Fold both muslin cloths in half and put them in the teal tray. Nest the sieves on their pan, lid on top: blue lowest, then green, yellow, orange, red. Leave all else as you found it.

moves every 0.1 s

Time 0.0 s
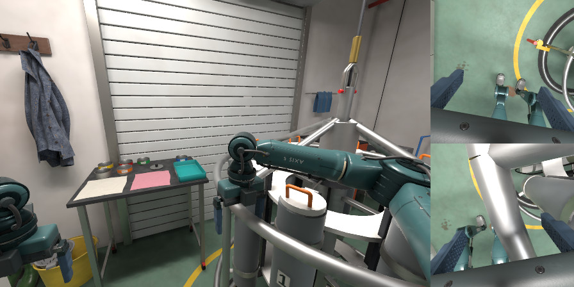C515 R516583346499600500593501538110e586541322 L405598317501600500592499538110e376548247 E477515

hold
E508510
E528535
E553567
E572591
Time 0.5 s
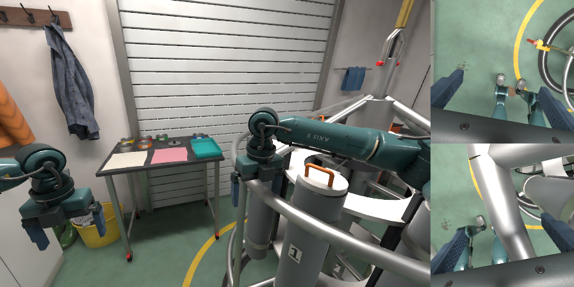C525 R531579342499600500597501525110e598537309 L418594329501600500597499525110e380544264 E485524

E575595
E561577
E537547
hold
hold
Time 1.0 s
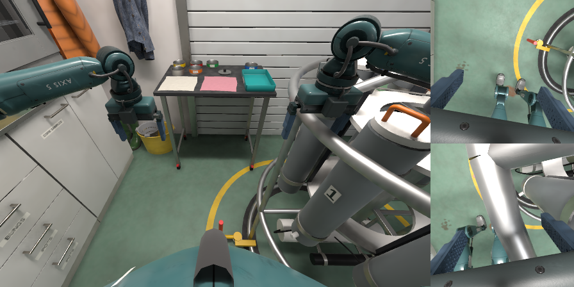C543 R560572332499600500600501499110e615530283 L446587348501600500600499500110e393537295 E500543

hold
hold
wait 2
R500495500 L500500500
R500487500
R500477500
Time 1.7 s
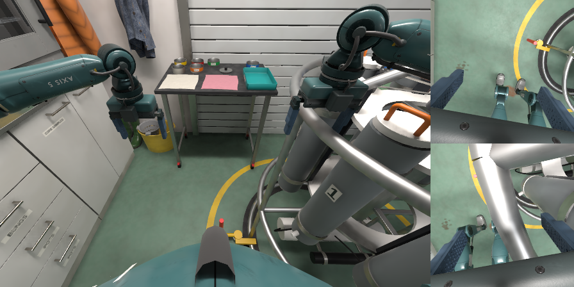C543 R560568331499600500600501499110e615529282 L446587348501600500600499499110e393537295 E500543

R499468500
R497460501
R493460502e488475504
R475471504e480473510
R457485506e470479520
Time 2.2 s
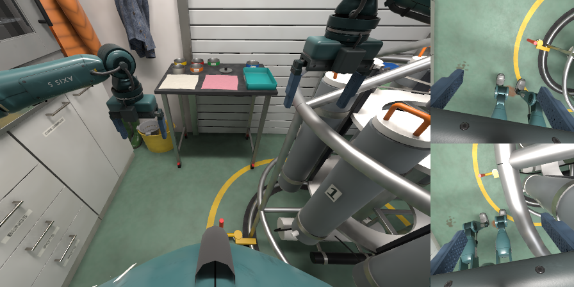C543 R552551333499600500600501499110e609518285 L446587348501600500600499499110e393537295 E500543

R446496507e465487525
R445501507e462491525
R450502507e463492521
R457502506
R469501504
